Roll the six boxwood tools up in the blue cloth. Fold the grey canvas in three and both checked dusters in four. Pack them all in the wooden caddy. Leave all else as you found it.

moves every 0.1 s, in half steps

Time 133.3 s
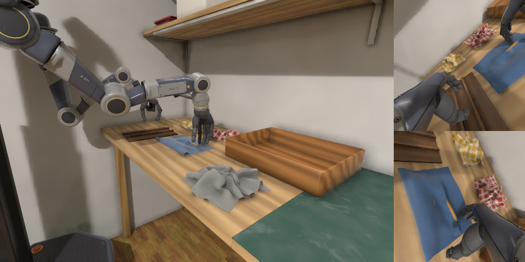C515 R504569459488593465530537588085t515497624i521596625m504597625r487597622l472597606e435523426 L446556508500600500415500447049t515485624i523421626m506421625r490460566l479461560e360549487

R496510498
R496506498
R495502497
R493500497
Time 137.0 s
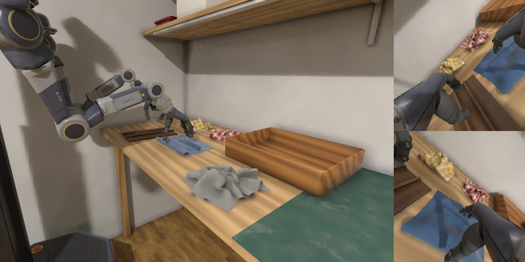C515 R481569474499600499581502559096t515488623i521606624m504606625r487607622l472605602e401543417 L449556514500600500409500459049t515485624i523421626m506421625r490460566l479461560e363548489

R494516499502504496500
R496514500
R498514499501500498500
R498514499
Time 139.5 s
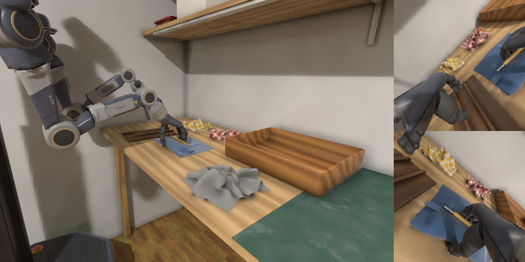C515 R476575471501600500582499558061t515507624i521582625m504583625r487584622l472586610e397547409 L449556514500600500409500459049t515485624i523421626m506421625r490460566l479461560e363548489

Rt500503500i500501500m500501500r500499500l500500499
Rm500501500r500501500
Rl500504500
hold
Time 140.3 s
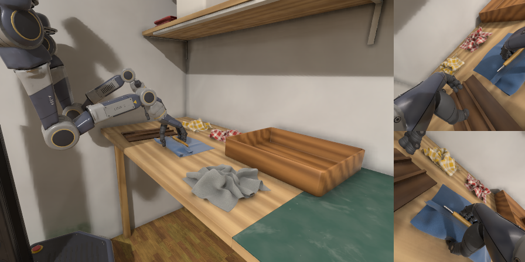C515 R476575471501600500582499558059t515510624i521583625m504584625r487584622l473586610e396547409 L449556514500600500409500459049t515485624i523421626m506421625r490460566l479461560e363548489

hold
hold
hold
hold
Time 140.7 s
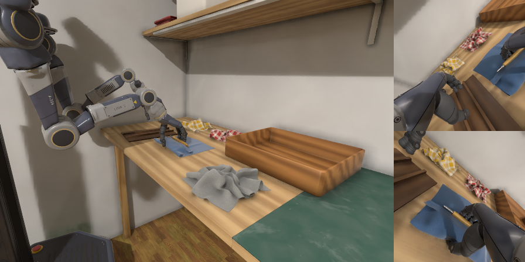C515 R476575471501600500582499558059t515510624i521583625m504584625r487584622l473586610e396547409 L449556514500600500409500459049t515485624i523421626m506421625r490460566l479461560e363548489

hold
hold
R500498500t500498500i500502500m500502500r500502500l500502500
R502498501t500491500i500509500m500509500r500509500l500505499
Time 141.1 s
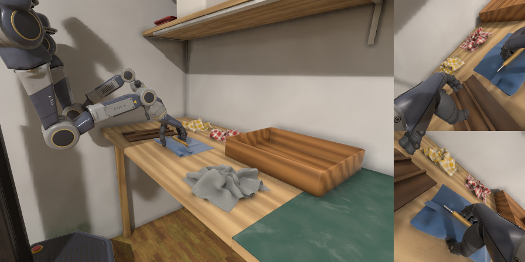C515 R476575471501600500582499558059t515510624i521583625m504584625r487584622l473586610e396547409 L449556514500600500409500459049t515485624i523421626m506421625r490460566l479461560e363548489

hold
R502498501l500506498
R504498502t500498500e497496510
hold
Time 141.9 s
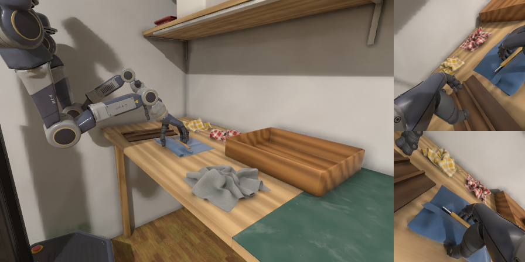C515 R477575472501600500582499558076t515501624i521592625m504592625r487593622l473594607e397546411 L449556514500600500409500459049t515485624i523421626m506421625r490460566l479461560e362547489

hold
R499500497
hold
hold
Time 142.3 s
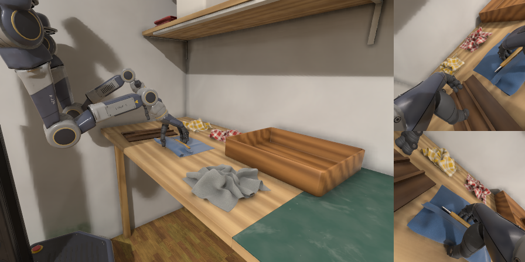C515 R477575471501600500582499558076t515501624i521592625m504592625r487593622l473594607e397546411 L449556514500600500409500459049t515485624i523421626m506421625r490460566l479461560e362547489

hold
hold
hold
hold
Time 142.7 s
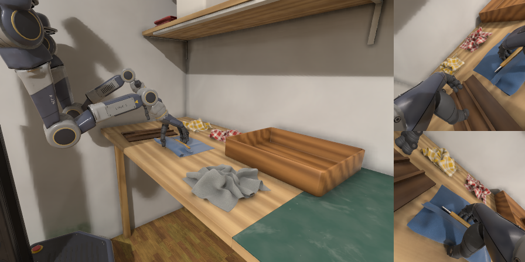C515 R477575471501600500582499558076t515501624i521592625m504592625r487593622l473594607e397546411 L449556514500600500409500459049t515485624i523421626m506421625r490460566l479461560e362547489

hold
hold
hold
hold
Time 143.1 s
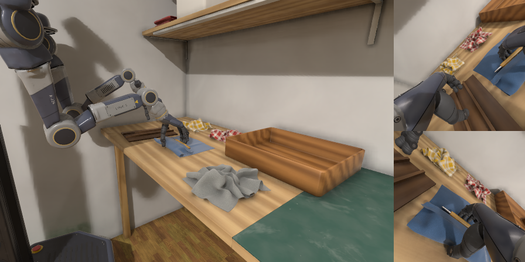C515 R477575471501600500582499558076t515501624i521592625m504592625r487593622l473594607e397546411 L449556514500600500409500459049t515485624i523421626m506421625r490460566l479461560e362547489

hold
hold
hold
hold
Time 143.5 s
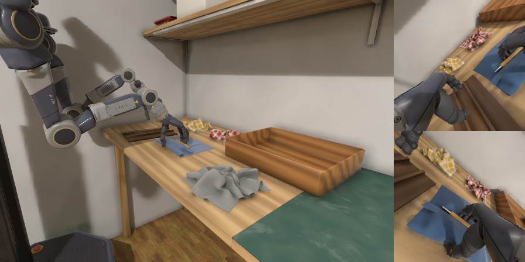C515 R477575471501600500582499558076t515501624i521592625m504592625r487593622l473594607e397546411 L449556514500600500409500459049t515485624i523421626m506421625r490460566l479461560e362547489

hold
hold
hold
hold
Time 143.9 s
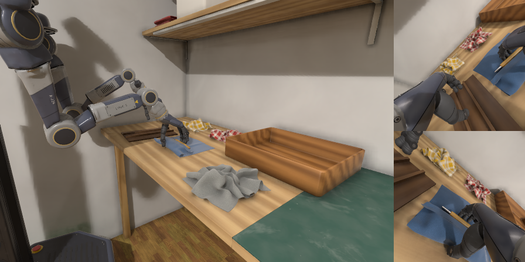C515 R477575471501600500582499558076t515501624i521592625m504592625r487593622l473594607e397546411 L449556514500600500409500459049t515485624i523421626m506421625r490460566l479461560e362547489

hold
hold
hold
hold
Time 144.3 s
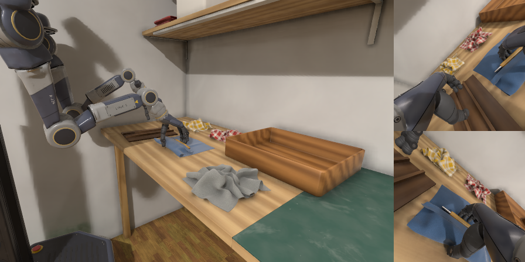C515 R477575471501600500582499558076t515501624i521592625m504592625r487593622l473594607e397546411 L449556514500600500409500459049t515485624i523421626m506421625r490460566l479461560e362547489

hold
hold
hold
hold
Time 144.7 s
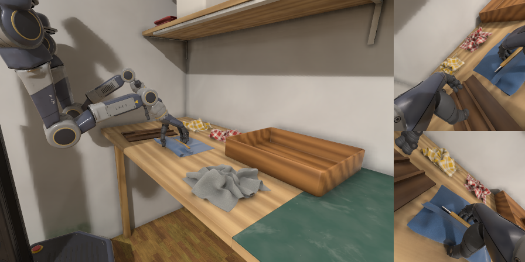C515 R477575471501600500582499558076t515501624i521592625m504592625r487593622l473594607e397546411 L449556514500600500409500459049t515485624i523421626m506421625r490460566l479461560e362547489

hold
hold
hold
hold
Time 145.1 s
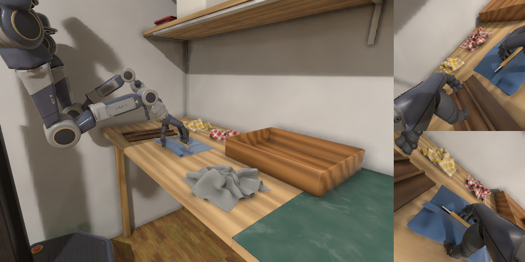C515 R477575471501600500582499558076t515501624i521592625m504592625r487593622l473594607e397546411 L449556514500600500409500459049t515485624i523421626m506421625r490460566l479461560e362547489

hold
hold
hold
hold
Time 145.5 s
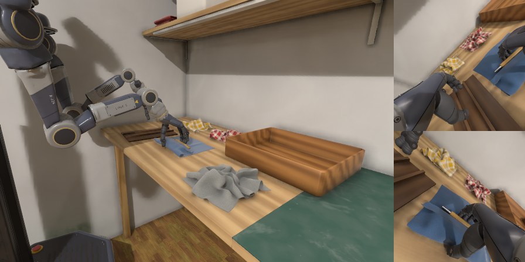C515 R477575471501600500582499558076t515501624i521592625m504592625r487593622l473594607e397546411 L449556514500600500409500459049t515485624i523421626m506421625r490460566l479461560e362547489

hold
hold
hold
hold
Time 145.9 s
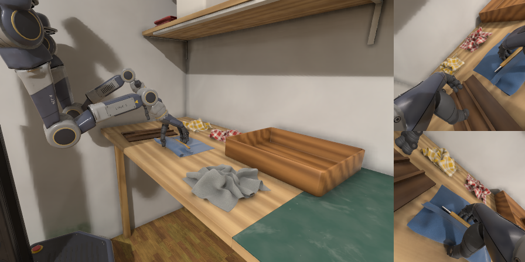C515 R477575471501600500582499558076t515501624i521592625m504592625r487593622l473594607e397546411 L449556514500600500409500459049t515485624i523421626m506421625r490460566l479461560e362547489

hold
hold
hold
hold
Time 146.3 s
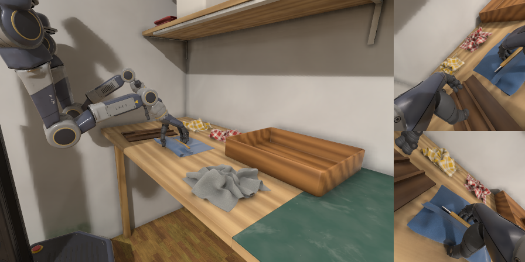C515 R477575471501600500582499558076t515501624i521592625m504592625r487593622l473594607e397546411 L449556514500600500409500459049t515485624i523421626m506421625r490460566l479461560e362547489

hold
hold
hold
hold
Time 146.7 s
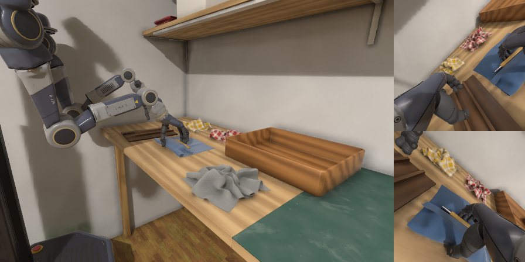C515 R477575471501600500582499558076t515501624i521592625m504592625r487593622l473594607e397546411 L449556514500600500409500459049t515485624i523421626m506421625r490460566l479461560e362547489

hold
hold
hold
hold
hold
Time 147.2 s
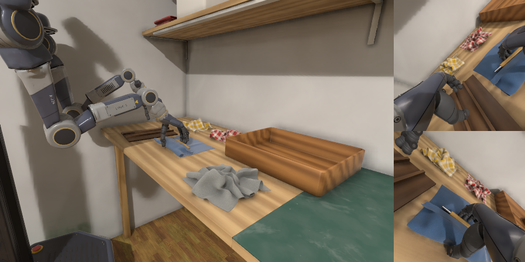C515 R477575471501600500582499558076t515501624i521592625m504592625r487593622l473594607e397546411 L449556514500600500409500459049t515485624i523421626m506421625r490460566l479461560e362547489

hold
hold
hold
hold
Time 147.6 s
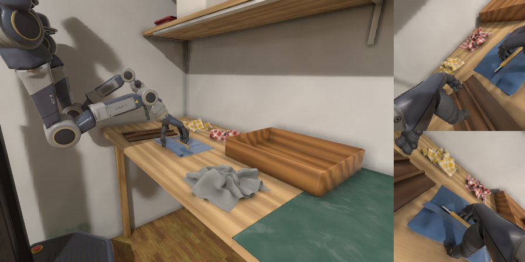C515 R477575471501600500582499558076t515501624i521592625m504592625r487593622l473594607e397546411 L449556514500600500409500459049t515485624i523421626m506421625r490460566l479461560e362547489

hold
hold
hold
hold
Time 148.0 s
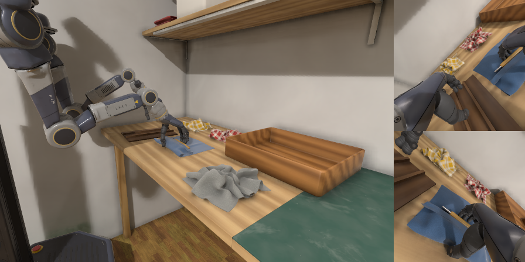C515 R477575471501600500582499558076t515501624i521592625m504592625r487593622l473594607e397546411 L449556514500600500409500459049t515485624i523421626m506421625r490460566l479461560e362547489

hold
hold
hold
hold
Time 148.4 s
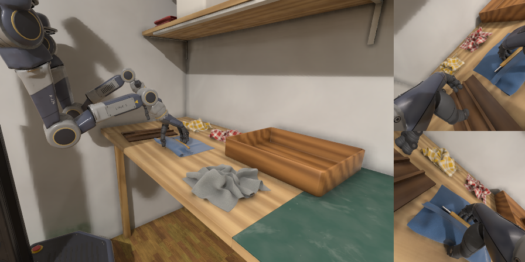C515 R477575471501600500582499558076t515501624i521592625m504592625r487593622l473594607e397546411 L449556514500600500409500459049t515485624i523421626m506421625r490460566l479461560e362547489

hold
hold
hold
hold
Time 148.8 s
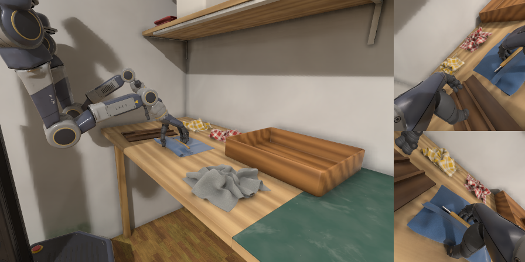C515 R477575471501600500582499558076t515501624i521592625m504592625r487593622l473594607e397546411 L449556514500600500409500459049t515485624i523421626m506421625r490460566l479461560e362547489

hold
hold
hold
hold
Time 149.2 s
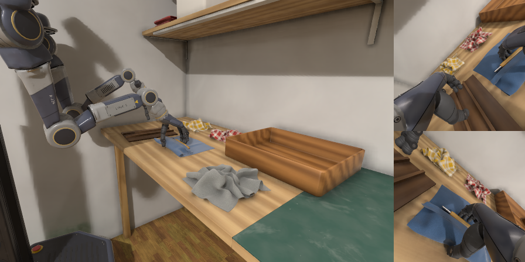C515 R477575471501600500582499558076t515501624i521592625m504592625r487593622l473594607e397546411 L449556514500600500409500459049t515485624i523421626m506421625r490460566l479461560e362547489

hold
hold
hold
hold
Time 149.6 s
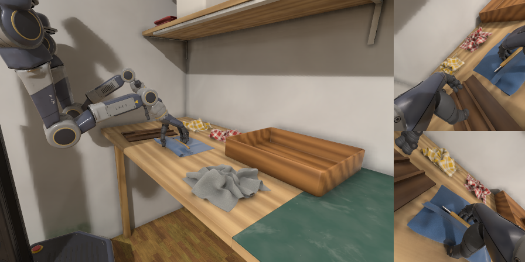C515 R477575471501600500582499558076t515501624i521592625m504592625r487593622l473594607e397546411 L449556514500600500409500459049t515485624i523421626m506421625r490460566l479461560e362547489

hold
hold
hold
hold
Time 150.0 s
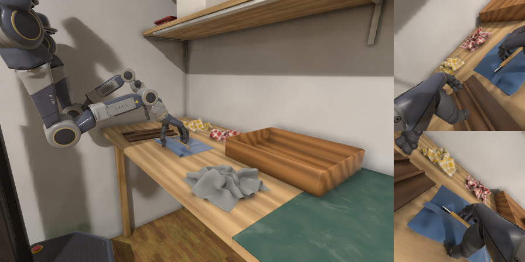C515 R477575471501600500582499558076t515501624i521592625m504592625r487593622l473594607e397546411 L449556514500600500409500459049t515485624i523421626m506421625r490460566l479461560e362547489

hold
hold
hold
hold
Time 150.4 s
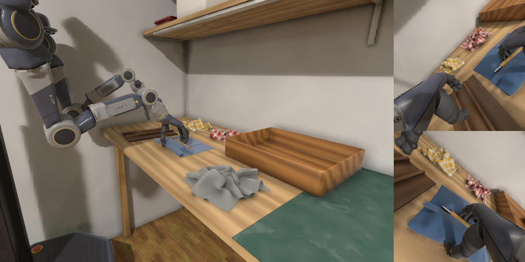C515 R477575471501600500582499558076t515501624i521592625m504592625r487593622l473594607e397546411 L449556514500600500409500459049t515485624i523421626m506421625r490460566l479461560e362547489

hold
hold
hold
hold
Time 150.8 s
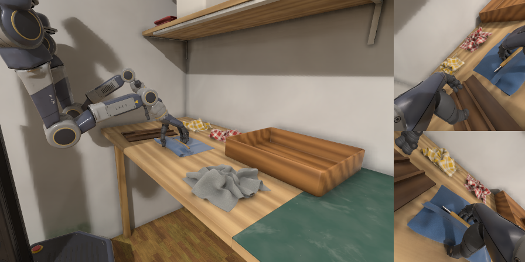C515 R477575471501600500582499558076t515501624i521592625m504592625r487593622l473594607e397546411 L449556514500600500409500459049t515485624i523421626m506421625r490460566l479461560e362547489

hold
R502486496 L499500497t500494500i500505500m500505500
R502472496 L500500496
R502466496 L501500494t500494500i500506500m500505500
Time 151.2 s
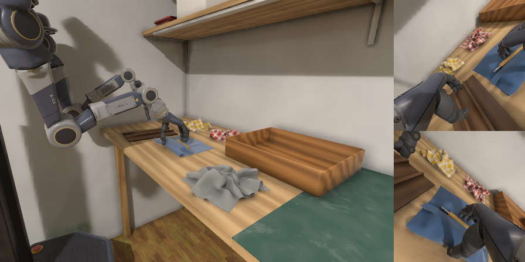C515 R478572471501600500582499558076t515501624i521592625m504592625r487593622l473594607e397546412 L450556513500600499409500459042t515481625i523424626m506425625r490460566l479461560e362547489

R504466495t500506500i500494500m500496500r500496500l500496501 L503500495t500495500i500505500m500505500
R506472492t500513500i500486500m500488500r500488500l500489502 L503502495t501496499i500503499m500502499l500500499
R511482487t500513500i500486500 L504502491t500498500i500502500m500503500
R519492476500496500500t500512500i500487500m500488500r500488500l500486501 L508504484501498498500t500496499i500504499m500502499r500500499
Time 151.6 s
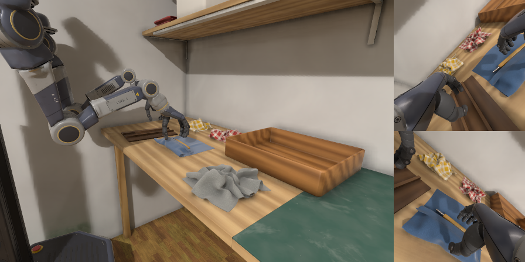C515 R479566470501600500582499558055t515512624i521581625m504583625r487583622l473585609e399545414 L450556512500600499409500459033t515476624i523429625m506428625r490460566l479461559e363547489

R529494463503494499500t500510500i500490500m500488500r500488500l500488500 L515508478501496498500t500501500i500501500m500501500r500500499
R536494453503494499500t500509500i500496500m500495500r500495500 L518512471501496498500t500501500r499500500l500500501
R539494448501494498500t500502500i500496500m500495500r500494500l500497500 L522512468504494497500m500500501r500500501
R538496449502492496500t500502500m500497500l500499500 L522514464502494496500
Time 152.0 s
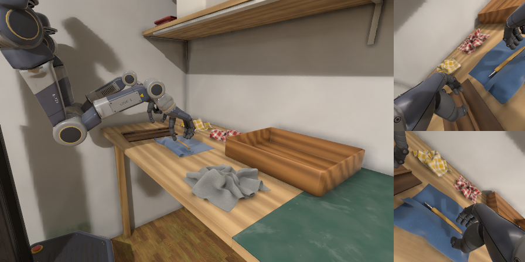C515 R487565460501600501579498561037t515522624i521572625m504574625r487574622l473573609e402545413 L455559507502600501410502456032t515477624i523430625m506430625r490460566l478461560e363547488

R533498454502494496500i500499500m500498500 L524514465502494496500
R527500462501496498500t501510498i500495499m500497499 L523516467501494498500
R521502470501496498500t500502500i500499500m500499500 L523518467501494498500
R516508477t501508498i500496499m500497499 L526522464502494496500
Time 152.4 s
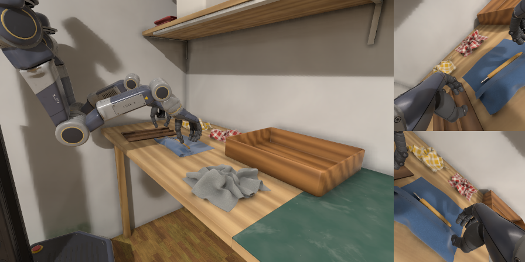C515 R494566452503600502576496565027t515527623i521568625m504570625r487571622l473573609e406544412 L460563499503600502412504452032t515477624i523430625m506430625r490460567l478461560e365547487

R511516481503498499500t500496501i500502501m501500500e502500501 L528526460502494496500
R509520486503498499500m500501500 L523526467501494498500
R505520494501498498500 L514526476
R503518495 L507522486
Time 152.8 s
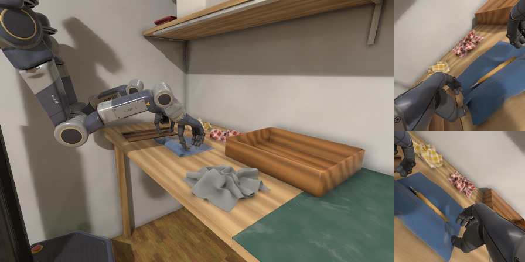C515 R496570449504600504575495566032t515524624i521570625m504570625r487571622l473573609e406545412 L466569492504600503414505449032t515477624i523430625m506430625r490460567l478461560e367547486

R499516497 L503520495
R498514499 L499518497
R497512501 L499516497
R497510501 L498512499
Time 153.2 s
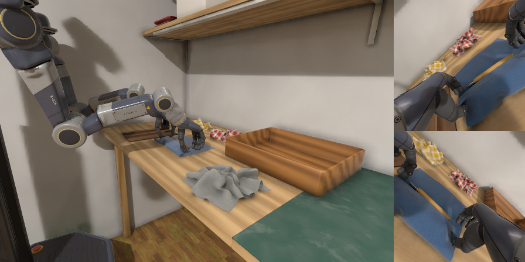C515 R496573449504600503575495566032t515523624i521570625m504571625r487571622l473573609e405545410 L466573491504600503414505449032t515477624i523430625m506430625r490460567l478461560e366547485

R498508499 L498508499
hold
hold
hold
Rt500503500i500496500m500497500r500496500l500497500 L500500500t500497500i500503500m500504500
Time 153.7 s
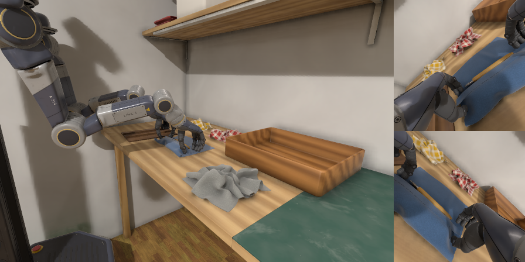C515 R496574449504600503575495566032t515523624i521570625m504571625r487571622l473573609e405545410 L466574491504600503414505449032t515477624i523430625m506430625r490460567l478461560e366547485

R499498502t500505500i500495500m500496500r500494500l500495500 L501500503t500496500i500504500m500505500
R501498503i500494500m500495500 L501498503t500496500i500504500m500506500
R503498504t500504500i500494500m500495500r500494500l500495500 L501498503t500496500i500504500m500506500
R504500502t500504500i500494500m500495500r500494500l500495500 L504498502t500497500i500504500m500506500
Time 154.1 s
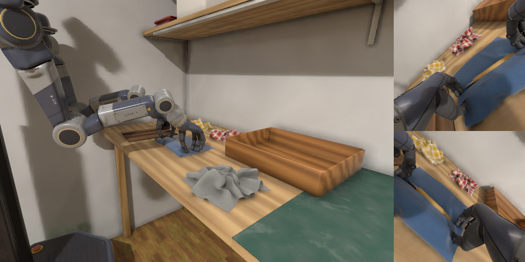C515 R497574449504600503575495566020t516528624i521563626m504565625r487563622l473567609e405545411 L467574492504600503414505449021t515472624i523435625m506437626r490460567l478461560e366547485

R504500502t499504500i500494500m500495500r500494500l500495500 L504500502t500497500i500505500m500506500
R503498504t499504500i500494500m500495500r500494500l500495500 L501500503t500496500i500505500m500506500
R503498504t500504500i500494500m500495500r500494500l500495500 L501498503i500505500m500506500
Rt500504500i500494500m500495500r500494500l500495500 L503498504t500496500i500505500m500506499
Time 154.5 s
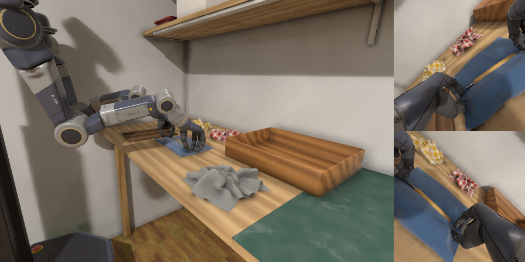C515 R498574450504600503575495566010t515533624i521556626m504559625r487557622l473561609e406545411 L468574493504600503414505449011t515468624i523440625m506444626r490460567l478461560e367547486

R502498501t500505500i500494499m500495500r500494500l500494500 Lt500496500i500505500m500506499
R502498501t500505500i500494499m500495500r500494499l500494500 L502498501t500496500i500505500m500506500
Rt500505500i500494499m500495500r500494499l500494500 L502498501t500495500i500505500m500505500
R499500502t500505500m500495500l500494500 Lt500495500i500506500m500505500
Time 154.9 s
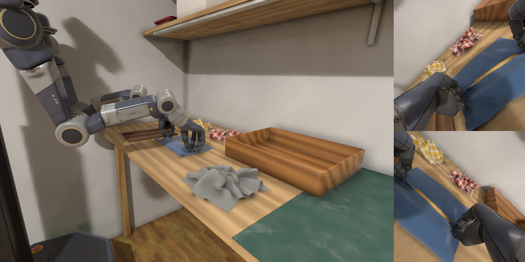C515 R499574450504600503575495566000t515537625i521550626m504552625r487548621l472553610e406545412 L468575493504600503414505449002t515465625i524446626m507450626r490460567l478461560e368546486

Rt500506500m500495500l500495500 Lt500495500i500506499
R498498499t500507500m500495500 Lt500493499i500507498
Rt500508499 Lt500495499i499503499
Ri499498499m500499499 Lt501488496i498505498m499506497r500500498l501500499
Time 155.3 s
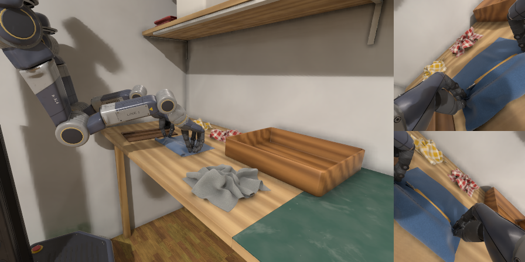C515 R499574450504600503575495566000t515540626i522551626m503549626r487547621l472549610e406544412 L468574493504600503414505449000t515465626i525449626m507451627r490460567l478461560e368546486

Rt501512496i499493498m501497498 Lt501482494i497508497m498509495r500500497l501500497
Rt502518493i498489496m501495497 Lt502478492i497511496m498511494
Rt502521491i498487495m501494497 Lr500500497l501500497
Lr500500497l501500497
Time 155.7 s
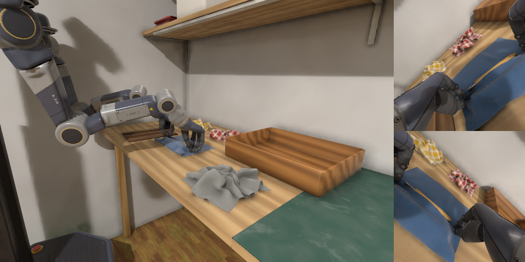C515 R499574450504600503575495566000t514543624i520550626m504548625r487547621l472549610e406544412 L468574493504600503414505449000t515464625i525451625m505453626r490460563l479461557e368546486

Lr500500497
Rt503518493 Lr500500497l500500498
Lr500500497l500500498
Ll500500498
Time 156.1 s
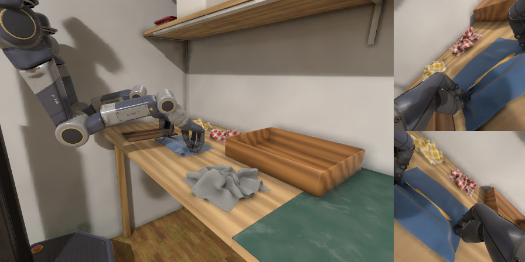C515 R499574450504600503575495566000t513544624i520551626m504549626r487547621l472549610e406544412 L468574493504600503414505449000t515464625i525451625m505453626r490460559l479461554e368546486

Lr500499497l500499498
hold
Ll500499499
Lr499499499l500499499
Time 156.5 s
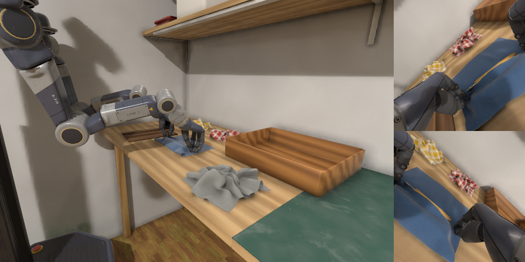C515 R499574450504600503575495566000t513544624i520551626m504549626r487547621l472549610e406544412 L468574493504600503414505449000t515464625i525451625m505453626r490459557l479460552e368546486

hold
Lr500499499l500499499
Lr500498499
hold
hold
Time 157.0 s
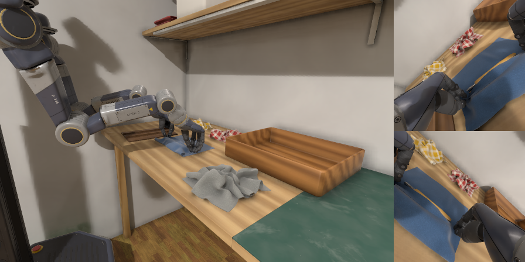C515 R499574450504600503575495566000t513544624i520551626m504549626r487547621l472549610e406544412 L468574493504600503414505449000t515464625i525451625m505453626r490457556l478459551e368546486

R501490503496500503500 L499490502498500504500
R503480504494500508500 L501480503494500508500
R505476503490500511500 L505476504491500514500
R505476503489500514500 L505476504490500515500
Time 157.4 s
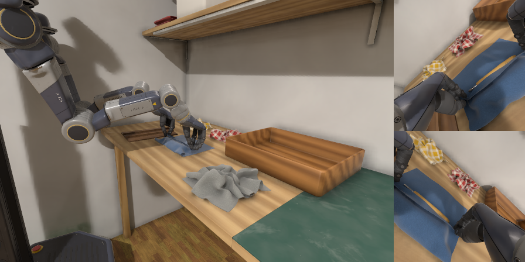C515 R499571451499600499575501566000t513544624i520551626m504549626r487547621l472549610e410542416 L469571494498600499414498449000t515464625i525451625m505453626r490457556l478459551e372545487

R505482504486500515500 L506482505489500517500
R506490505486500515500 L507492508489500519500
R510496507484500519500 L509496509487500523500
R513498511481500522500 L513498511486500524500
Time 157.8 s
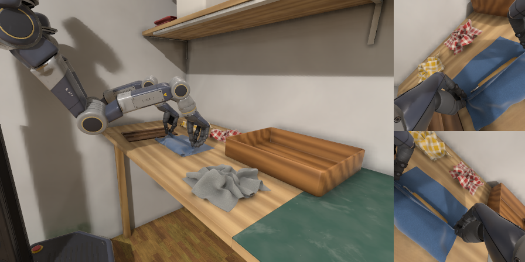C515 R501569452486598488574519565000t513544624i520551626m504549626r487547621l472549610e419536422 L470569495484598490416481450000t515464625i525451625m505453626r490457556l478459551e382540489

R516500512480500523500 L516500512485500526500
R514500511481500522500 L516500512485500526500
R511498510483500516500 L513498511488500521500
R508498506488500512500 L508498506490500515500
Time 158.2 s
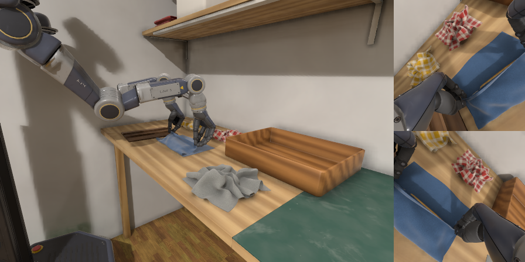C515 R504569454470592474569540560000t513544624i520551626m504549626r487547621l472549610e430526427 L473569497466592480421460453000t515464625i525451625m505453626r490457556l478459551e394530492

R504498502494500508500 L501498503
hold
hold
hold
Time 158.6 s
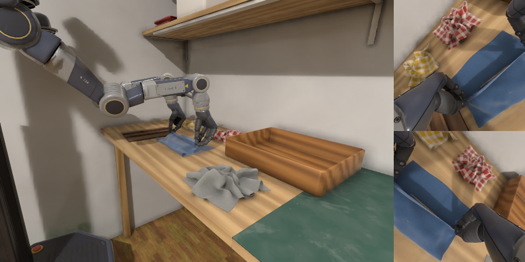C515 R504569454467590472568544559000t513544624i520551626m504549626r487547621l472549610e433523427 L474569497463590478423456454000t515464625i525451625m505453626r490457556l478459551e396528492

hold
hold
hold
hold
